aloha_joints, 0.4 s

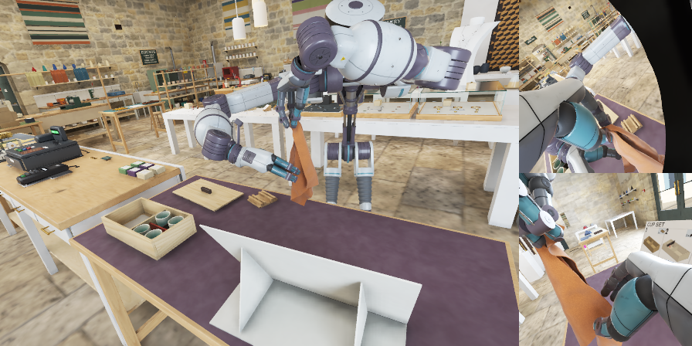R joints 92 62 -80 88 147 -59 -19, 683 -234 1085, -46 67 -59, 78 62 9, 41, tips 21 28 153, 30 89 155, 6 90 155. L joints 113 4 -76 63 131 -93 -74, 660 -216 1242, -11 -10 -99, 74 65 -15, 0, tips 21 -52 153, 31 -66 155, 4 -62 155. Torso joints 503. Base. Camera 1463 -105 1421, -88 -26 -39, -24 97 -11
[1.966, 0.073, -1.333, 1.095, 2.281, -1.618, -1.288, 0.00, 0.021, -0.052, 0.153, 0.031, -0.066, 0.155, 0.004, -0.062, 0.155, 1.600, 1.089, -1.390, 1.540, 2.561, -1.022, -0.339, 0.35, 0.021, 0.028, 0.153, 0.030, 0.089, 0.155, 0.006, 0.090, 0.155, 0.503, 0.000, 0.000, 0.000]

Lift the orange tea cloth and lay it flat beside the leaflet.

[1.967, 0.073, -1.333, 1.095, 2.281, -1.619, -1.288, 0.00, 0.024, -0.081, 0.141, 0.029, -0.048, 0.147, 0.006, -0.052, 0.149, 1.592, 1.091, -1.389, 1.550, 2.559, -1.012, -0.341, 0.33, 0.021, 0.030, 0.153, 0.030, 0.087, 0.155, 0.006, 0.087, 0.155, 0.503, 0.000, 0.000, 0.000]
